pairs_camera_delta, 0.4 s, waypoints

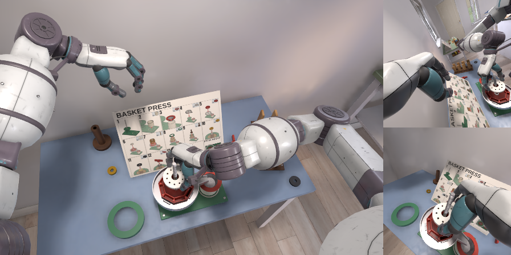R -52 155 859, -30 66 68, -52 -72 47, 51, tips 23 8 153, 21 102 155, 9 56 79. L -183 -113 745, 23 55 80, -91 41 -2, 25, tips 21 -35 153, 30 -80 154, 6 -80 154. Base. Camera 1018, 3 -56 -83

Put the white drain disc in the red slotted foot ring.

R: position x=-1 y=+31 z=+46 rotation rx=+0.0 ry=-0.1 rz=+0.1 grip=-15 thumb thumb_x=+0 thumb_y=+10 thumb_z=+0 index index_x=+1 index_y=-8 index_z=+0 middle middle_x=+0 middle_y=+0 middle_z=+0 | L: position x=+0 y=+0 z=+0 grip=-1 thumb thumb_x=+0 thumb_y=+0 thumb_z=+0 index index_x=+0 index_y=+0 index_z=+0 middle middle_x=+0 middle_y=+0 middle_z=+0 | base forward=+0 left=+0 turn_left=+0.0
